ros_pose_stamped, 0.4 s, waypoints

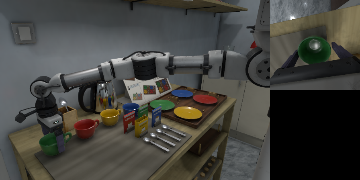R 629 574 51, -1 0 -100, 94 35 -1, 110. Base. Camera -16 559 461, 83 -44 -34, -47 -88 -1
pose: {position: {x: 0.6288, y: 0.5743, z: 0.0510}, orientation: {x: -0.568, y: -0.823, z: 0.002, w: 0.004}}
gripper: {position: 0.1100}
base: {forward: 0.0000, left: 0.0000, turn_left: 0.000}

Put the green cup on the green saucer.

pose: {position: {x: 0.6285, y: 0.5753, z: 0.0503}, orientation: {x: -0.568, y: -0.823, z: 0.001, w: 0.003}}
gripper: {position: 0.0700}
base: {forward: 0.0000, left: -0.0002, turn_left: 0.000}
